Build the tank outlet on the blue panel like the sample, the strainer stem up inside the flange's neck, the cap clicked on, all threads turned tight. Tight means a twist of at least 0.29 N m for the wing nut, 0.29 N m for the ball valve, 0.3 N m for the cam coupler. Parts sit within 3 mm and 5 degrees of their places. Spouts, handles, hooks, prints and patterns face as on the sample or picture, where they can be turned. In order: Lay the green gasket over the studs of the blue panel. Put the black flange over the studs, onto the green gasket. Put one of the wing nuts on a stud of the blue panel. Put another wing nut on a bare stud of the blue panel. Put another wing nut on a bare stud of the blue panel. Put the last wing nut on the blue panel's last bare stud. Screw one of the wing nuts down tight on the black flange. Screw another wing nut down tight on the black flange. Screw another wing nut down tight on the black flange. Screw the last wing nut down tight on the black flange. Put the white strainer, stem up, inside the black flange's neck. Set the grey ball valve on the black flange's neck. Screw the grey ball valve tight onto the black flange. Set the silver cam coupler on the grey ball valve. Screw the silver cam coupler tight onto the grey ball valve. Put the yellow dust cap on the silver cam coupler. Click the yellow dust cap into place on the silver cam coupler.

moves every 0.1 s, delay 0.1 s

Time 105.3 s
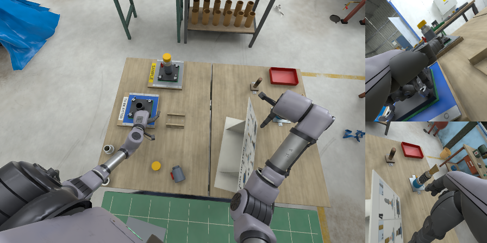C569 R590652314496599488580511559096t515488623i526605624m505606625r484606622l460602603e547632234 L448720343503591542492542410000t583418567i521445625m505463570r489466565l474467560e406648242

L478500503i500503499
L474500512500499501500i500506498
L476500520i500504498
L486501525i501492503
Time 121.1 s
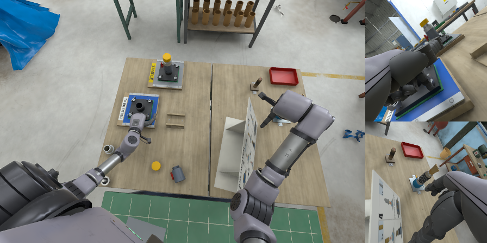C569 R590652314496599488580511559096t515488623i526605624m505606625r484606622l460602603e547632234 L444720340504591542492542410000t580417567i521449624m505463570r489466565l474467560e402646239

L488500509
L488500511
L491500509
hold
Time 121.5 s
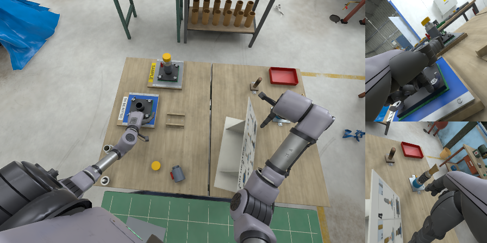C569 R590652314496599488580511559096t515488623i526605624m505606625r484606622l460602603e546632234 L441720343504591542492542410000t583418567i520456622m505463570r489466565l474467560e400646242

hold
hold
L500501500
L505501497500498500500
L507500496498493500500
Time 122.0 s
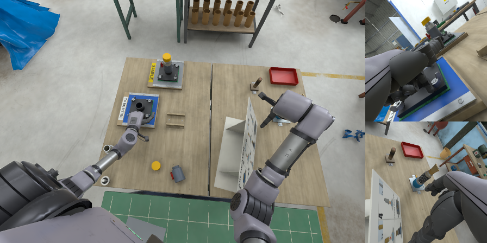C569 R590652314496599488580511559096t515488623i526605624m505606625r484606622l460602603e546632234 L441720343503591542492542410000t583418567i520455622m505463570r489466565l474467560e400646242

L507500498497486500500
L504500499496483500500
L502500500496482501500
L502500500495481501500
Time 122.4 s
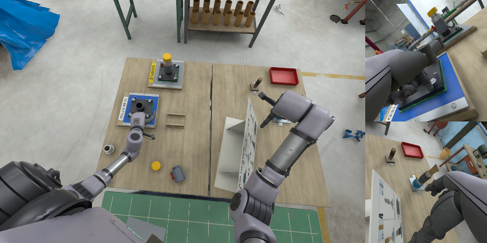C569 R590652314496599488580511559096t515488623i526605624m505606625r484606622l460602603e547632234 L442720341496592538509538408000t583418567i521451624m505463570r489466565l474467560e408649238

L503500500495482501500
L503499501495482501500
L502499501496481501500
L502499501496481501500
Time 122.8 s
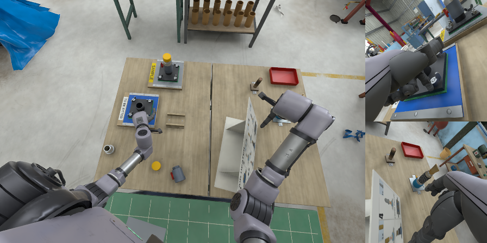C569 R590652314496599488580511559096t515488623i526605624m505606625r484606622l460602603e547632234 L443720341486595529532532411000t583418567i521451624m505463570r489466565l474467560e419652239

L501500501496482501500
L501500501495482501500
L501500501495482501500
L500500501495482501500
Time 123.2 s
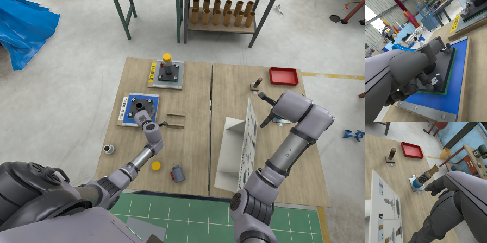C569 R590652314496599488580511559096t515488623i526605624m505606625r484606622l460602603e546632234 L444720341479596519554527420000t583418567i521452623m505463570r489466565l474467560e429653243

L500500501496482501500
L500501501496482501500
L500501502495482501500
L500500502495482501500
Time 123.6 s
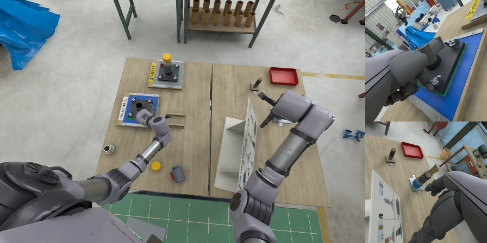C569 R590652314496599488580511559096t515488623i526605624m505606625r484606622l460602603e546632234 L444720341475596509570524433000t583418567i520453623m505463570r489466565l474467560e438653251

L500500502495482501500t499500500
L499500502495482500500
L499500503495482500500
L499500503496482501500t498499500
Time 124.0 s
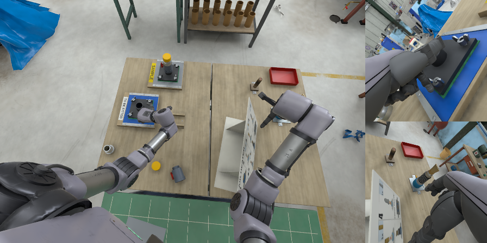C569 R590652314496599488580511559096t515488623i526605624m505606625r484606622l460602603e546632234 L444720341474596494586520454000t582418567i520454622m505463570r489466565l474467560e445651261

L499501503496482501500
L497501504496482501500
L496500505495483500500t499500500
L495500507497489500500t502501500
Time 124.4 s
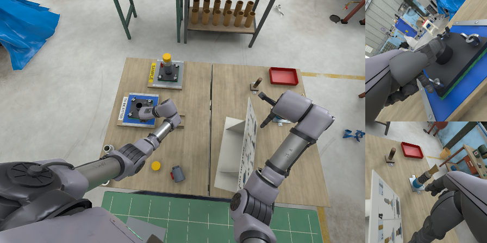C569 R590652314496599488580511559096t515488623i526605624m505606625r484606622l460602603e546632234 L445720341476595482595520476000t580417567i520456622m505463570r489466565l474467560e451647272

L495500509t503501500
L495500511
L495500514
L495500516
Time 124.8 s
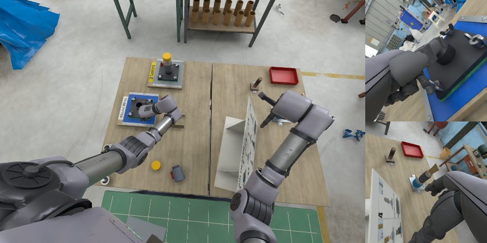C569 R590652314496599487580511559096t515488623i526605624m505606625r484606622l460602603e546632234 L444719342477595478596519482000t583418567i520460620m505463570r489466565l474467560e453644279

L496500518
L497500521
L497500522
L498499522
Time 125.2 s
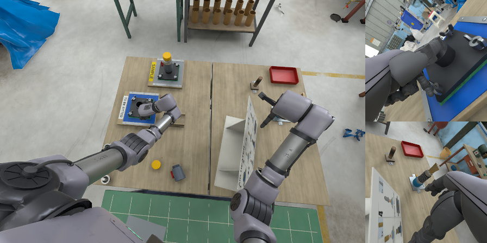C569 R590652314496599487580511558096t515488623i526605624m505606625r484606622l460602603e547632235 L443720343476594477596520482000t583418567i520464617m505463570r489466565l474467560e454643282

L499499522
hold
hold
L500500511501500499500
L501499503500500500500
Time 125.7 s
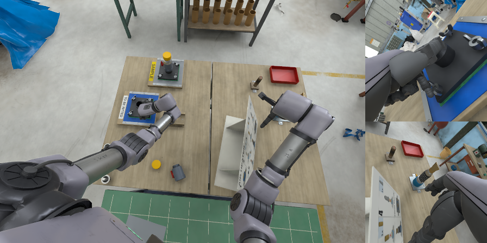C569 R590653314496599487580511558096t515488623i526605624m505606625r484606622l460602603e547632235 L443720343476594477596519481000t583418567i519465617m505463570r489466565l474467560e454643282

L501494501
L499488502
L497484502
L498484501
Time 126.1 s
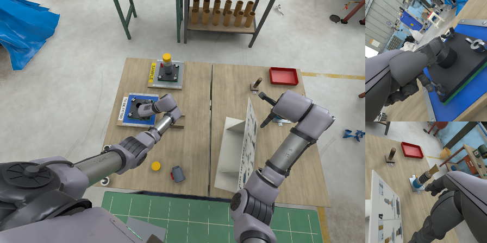C569 R590652314496599488580511559096t515488623i526605624m505606625r484606622l460602603e547632234 L444716343476594477596520481000t583418567i521452623m505463570r489466565l474467560e452645278

L500490500
hold
hold
L500500500
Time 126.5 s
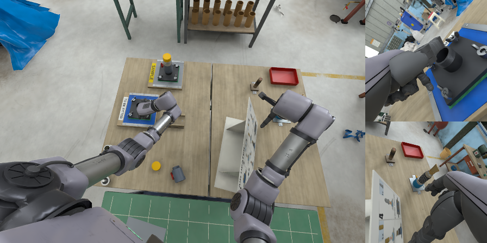C569 R590652314496599488580511559096t515488623i526605624m505606625r484606622l460602603e547632234 L443713343476594477596520481000t583418567i521450624m505463570r489466565l474467560e451645277

hold
L501499499503502502500
L502498498506504504500
L504499495510507506500t499500500
L504500494513509507500
L504501492514511507500t499500500
